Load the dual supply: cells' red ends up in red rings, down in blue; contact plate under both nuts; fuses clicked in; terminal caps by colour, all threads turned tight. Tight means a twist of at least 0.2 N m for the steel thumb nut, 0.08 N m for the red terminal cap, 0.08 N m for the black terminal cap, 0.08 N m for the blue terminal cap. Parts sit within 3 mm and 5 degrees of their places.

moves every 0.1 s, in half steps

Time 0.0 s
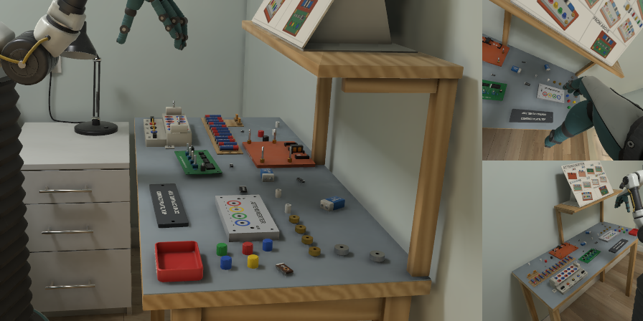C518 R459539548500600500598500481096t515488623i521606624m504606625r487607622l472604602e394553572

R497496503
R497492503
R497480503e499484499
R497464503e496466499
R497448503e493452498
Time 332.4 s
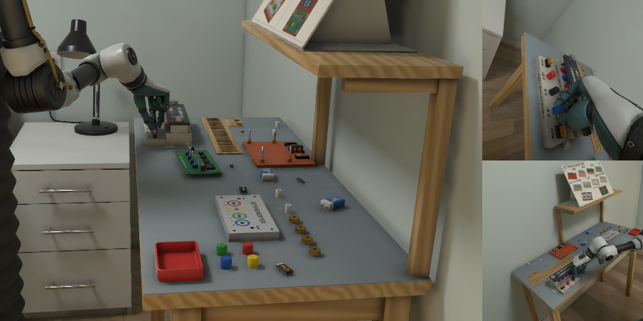C518 R446607655518598504542489590008t513535624i524557626m505559626r490543556l478542551e400565556

R499494501499496499500t503510497m500495497
R499494501496488499500t501504499i499498499m500498499
R499496501492456497500t500499500i500501500m500501500
R499496501486422497500t500498500i500503500m500503500
R500496500482404498500t500496500i500505500m500505500
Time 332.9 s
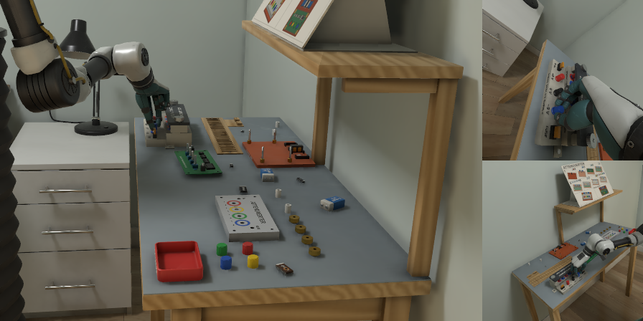C518 R446607655519598503505496600013t514532625i524559626m505561626r490543556l478542551e407564555

R500496500480400497500t500496500i500506500m500505500r500499502l500499501
R500498500479396498500t500496500m501502500r500500504l501498505
R497498500479392498500t501499500r500499505l500499504
R496498499479390498500r500499503l500499503
R497498500479386498500t501501500r500497504l501498503
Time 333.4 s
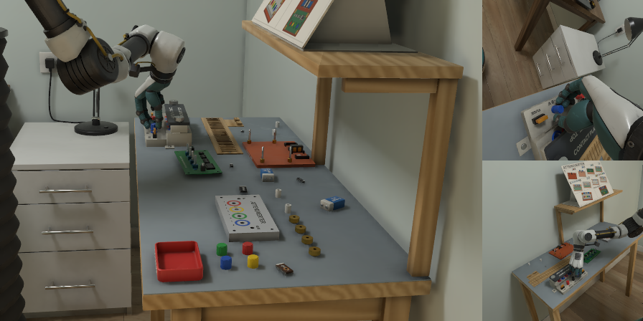C518 R446607655520598503428512569020t515529625i524564626m506564626r490542561l478540555e424555566

R497496500476386498500l501498503
R496496499476386498500r500499503
R496496499476384498500r500500502
R496496499475386497500l500501501
R494494497480406497500r500500502
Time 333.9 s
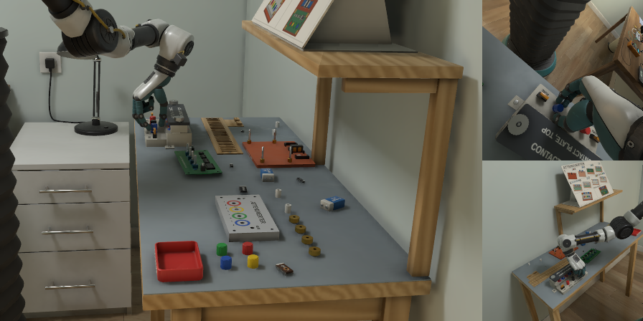C518 R446607655519598504406519472019t515529625i524564626m506564626r490540565l479538558e418543599

R493494496487448498500l500501501
Rl500500501
hold
hold
R497496497
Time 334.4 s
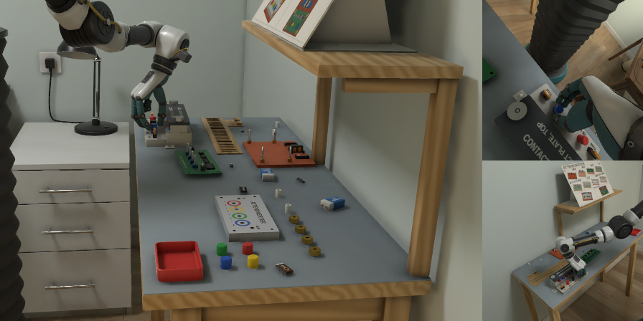C518 R446607655518598503415517451019t515529625i524564626m506564626r490540566l478539559e415539605

R494496497
R488500484
R479504470
R481502466
R481500471t501507499
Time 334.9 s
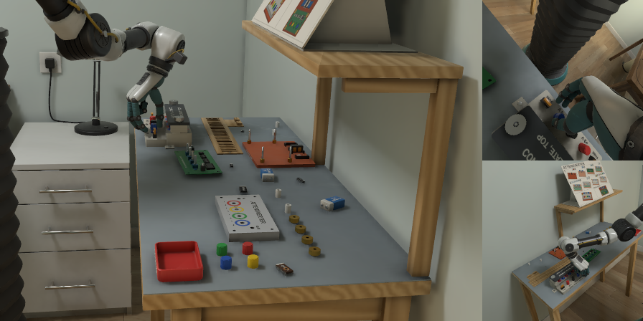C518 R444608650519598503415518451028t515520626i524564626m506564626r490540566l478539559e414545599

R481500483t501512498
R479498495t500513498
R481496510t499510498
R487496515t498505499
R493496518t498500500
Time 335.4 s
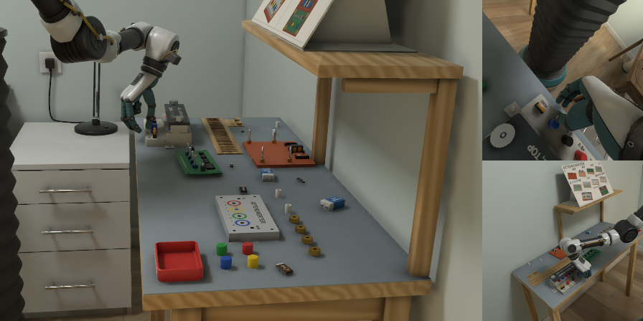C518 R440608651518598503415517451013t516536623i524564626m506564626r490540566l478539559e412546598

R498496518t499496501
R502498517t499493501
R507496516t499491502
R513496510t499489502
R516498502t500489502
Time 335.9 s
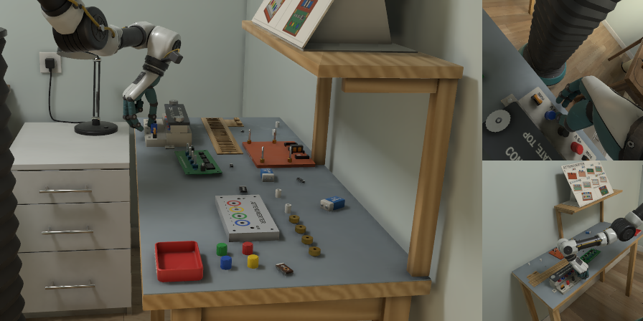C518 R440608655518598503415517451015t514533624i524564626m506564626r490540566l478539559e412542603

R516498490t501491502
R513496482t502492501
R509496475t504495501
R503496472t506499501
R496498470t507504500
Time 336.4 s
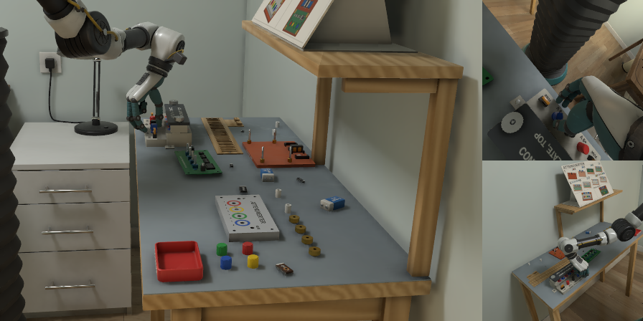C518 R443608652519598503415518451030t510519625i524564626m506564626r490540566l478539559e414544600

R489498474t508508499
R483498483t506512499
R482496495t502513498
R484496507t500509498
R487496512t498506499
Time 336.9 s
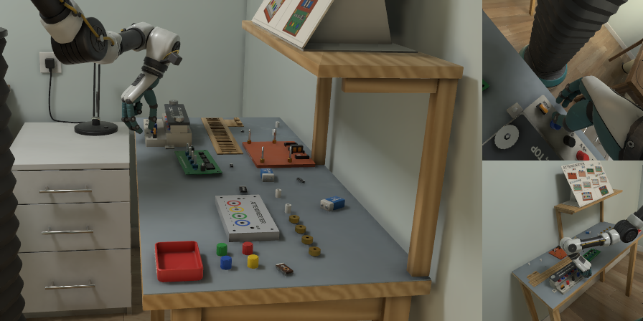C518 R441608650518598503415518451018t520531624i524564626m506564626r490540566l478539559e413547597

R493496518t497503499
R498496521t496500500
R502498520t495497501
R507498516t495493502
R511498509t496491502
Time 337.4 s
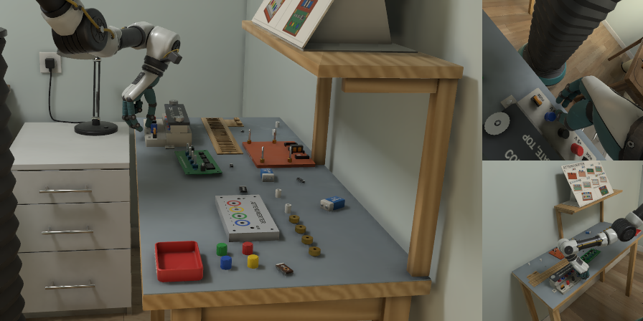C518 R440608655518598503415517451012t514537623i524564626m506564626r490540566l478539559e412543603

R514498500t498490502
R514496492t500491502
R512496483t502492502
R509496475t504493502
R505498470t506496501
